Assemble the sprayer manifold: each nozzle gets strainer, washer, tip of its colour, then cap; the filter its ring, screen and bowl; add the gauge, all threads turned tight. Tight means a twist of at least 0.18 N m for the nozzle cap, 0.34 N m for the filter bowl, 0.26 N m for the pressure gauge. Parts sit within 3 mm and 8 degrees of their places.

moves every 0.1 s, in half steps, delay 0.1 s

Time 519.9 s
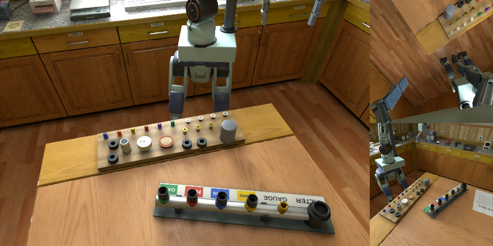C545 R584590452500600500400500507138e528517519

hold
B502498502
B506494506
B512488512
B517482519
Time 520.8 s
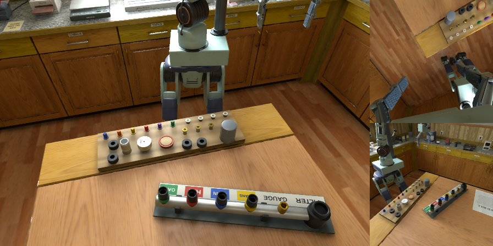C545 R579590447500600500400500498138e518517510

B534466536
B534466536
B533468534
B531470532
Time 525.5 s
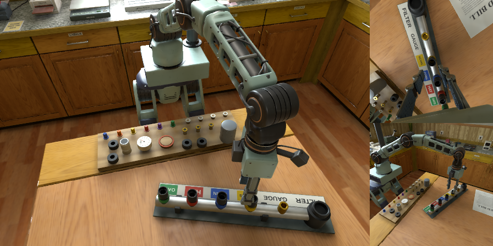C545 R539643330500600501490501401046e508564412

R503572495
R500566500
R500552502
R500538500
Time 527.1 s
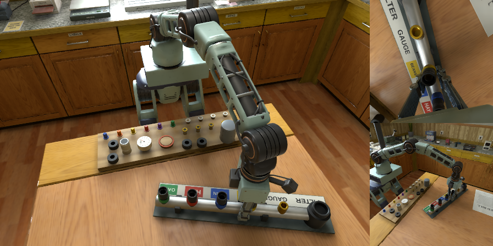C545 R540664329501600500490500401030e510572408

R500488500
R500478500
R500466500
R500456500
R500448498
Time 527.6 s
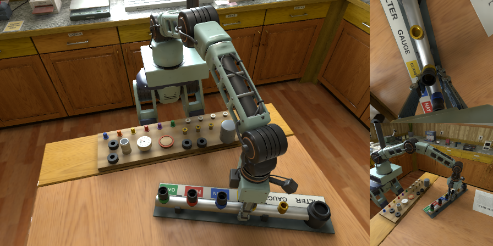C545 R540664329501600501490501401030e509572408

R502448498
R500458500
R500448502
hold
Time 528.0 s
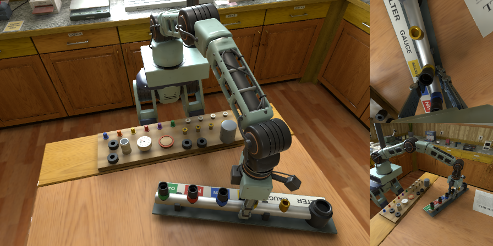C545 R540660328500600501489501401030e510570409

hold
R488476514500496498500
R475476522500492498500
R457470535500486498500e481444521
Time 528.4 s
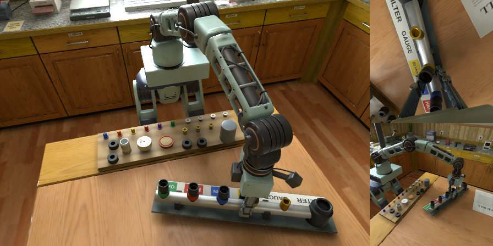C545 R540658329500600500491500400030e509568410

R448488542500480498500
R439470550500480500500
R435464554502478502500
R431470555500476502500
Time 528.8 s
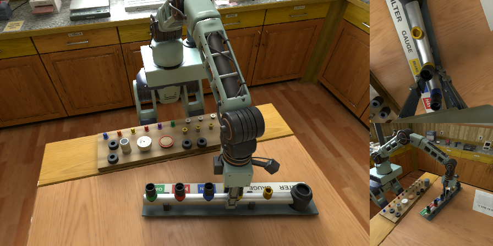C545 R530658337502600500502500400031e503556415

R439476552500478500500
R450474542500482502500
R458474533500488502500
R477486520502492500500
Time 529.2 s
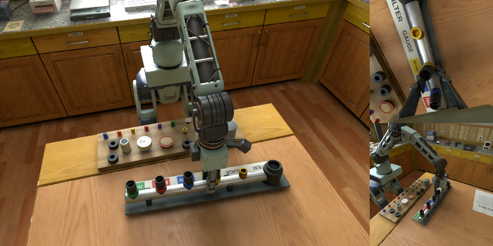C545 R516658347501600499520499402031e495545422

R490496512
R497504505
R497512507
R495514509
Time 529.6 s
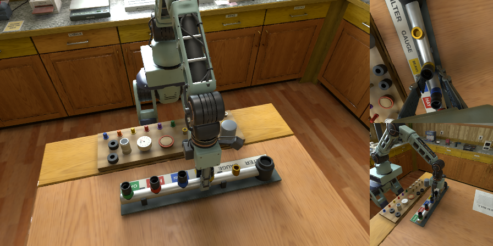C545 R513660349501600501523500403031e494545422

R495520509
R495522509
hold
hold
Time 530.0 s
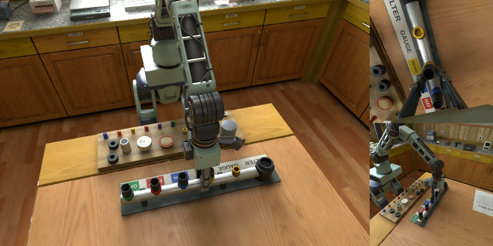C545 R513660349501600499523499403031e494545422

R500482498500500500500
hold
hold
hold
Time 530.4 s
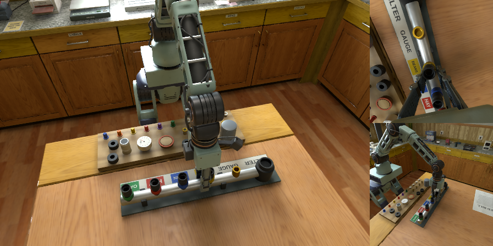C545 R513660349501600499523499403031e493545422

R498478502
hold
hold
hold
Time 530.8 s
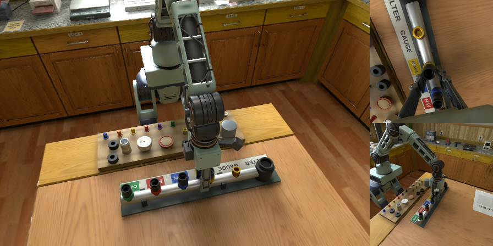C545 R513660349501600499523499403031e493544422

hold
R499478504
hold
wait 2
R500498502500500500515
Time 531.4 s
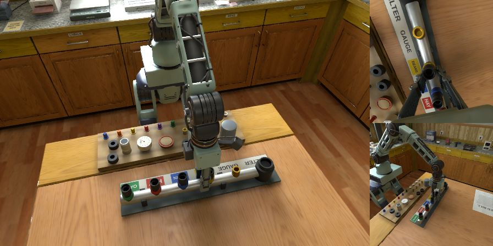C545 R513660349501600499523499403031e493544422

hold
hold
R499506506
R499508506
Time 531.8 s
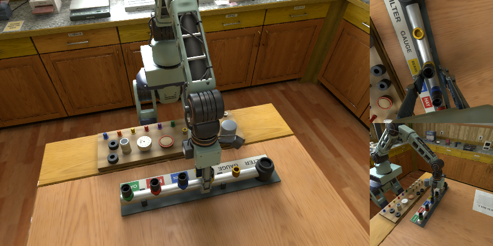C545 R513659348501600498523498403046e493544422

R497508509502500502500
R497496509
R497462505
R498432502
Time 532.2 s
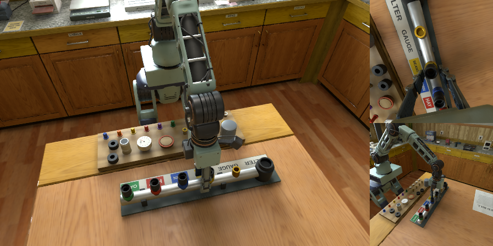C545 R513659350500600500523500403046e494544422

R500422502
R500432500
R500450500
R500470500
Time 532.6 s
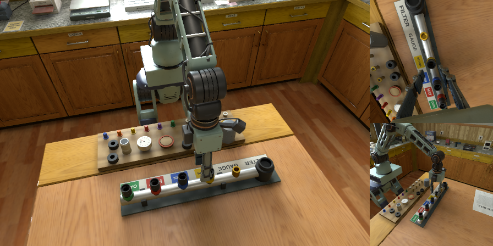C545 R512644350500600499523499403046e492539428

R502488500
hold
R500500500
hold
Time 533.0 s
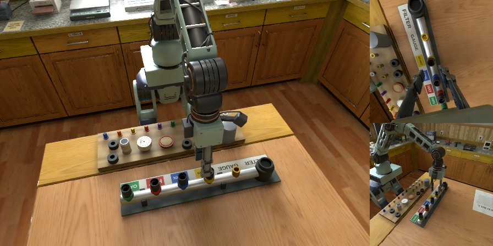C545 R512640350500600500523500403046e492538429

hold
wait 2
R503486506500512500484
R507474517500524500500
R520474550500536500500
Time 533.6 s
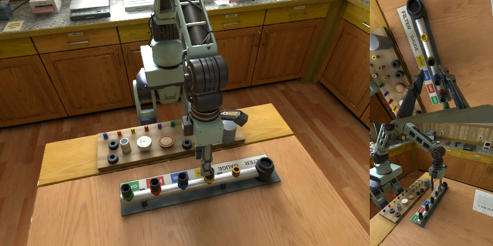C545 R513638351500600500517500401042e492537430

R531482582500546500500
R540490601500552500500
R543496609502556500500
R543498611502558500500
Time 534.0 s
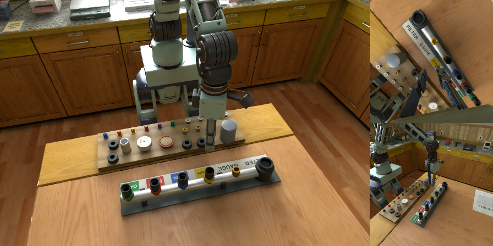C545 R520635370501600499480499402030e494529443

R543498611502560500500
R544498615502562500500
R541502609502558502500
R540514603502558500500
